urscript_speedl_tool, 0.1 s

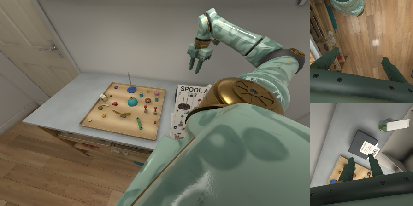R 220 304 528, 1 100 0, 52 0 -85, 36. L -383 223 -133, 0 100 0, -57 0 -82, 110. Base. Head -55 48. Camera 549, 0 74 67, 100 0 0

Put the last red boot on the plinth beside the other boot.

speedl(in_tool([-0.253, -0.102, 0.086, -0.03, -0.01, 0.56]), a=5) # right
rq_move(173) # right
speedl(in_tool([0.000, 0.000, 0.000, 0.00, 0.00, 0.00]), a=5) # left
rq_move(0) # left
set_base([0.000, 0.000, 0.00])
set_head([0.00, 0.00])
